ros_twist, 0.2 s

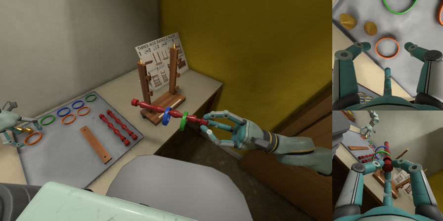R 342 -59 248, 16 99 4, 95 -16 26, 20, tips 0 -18 146, 15 9 146, -16 9 146. L 248 730 52, 1 0 -100, 83 -55 1, 85, tips 0 51 147, 44 -25 146, -44 -25 147. Base. Head 12 48. Camera 100 18 552, 65 14 -75, 21 -98 0

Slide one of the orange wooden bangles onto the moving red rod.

right_twist: {linear: {x: 0.000, y: 0.000, z: 0.000}, angular: {x: 0.00, y: 0.00, z: 0.00}}
right_gripper: {position: 0.005}
right_thumb: {thumb_x: 0.000, thumb_y: 0.000, thumb_z: 0.000}
right_index: {index_x: 0.000, index_y: 0.000, index_z: 0.000}
right_middle: {middle_x: 0.000, middle_y: 0.000, middle_z: 0.000}
left_twist: {linear: {x: 0.003, y: 0.003, z: -0.038}, angular: {x: 0.00, y: 0.00, z: 0.00}}
left_gripper: {position: 0.076}
left_thumb: {thumb_x: 0.000, thumb_y: -0.026, thumb_z: 0.000}
left_index: {index_x: -0.023, index_y: 0.012, index_z: 0.000}
left_middle: {middle_x: 0.022, middle_y: 0.011, middle_z: 0.000}
cmd_vel: {linear: {x: 0.000, y: 0.000}, angular: {z: 0.00}}
head: {pan: 0.00, tilt: 0.00}
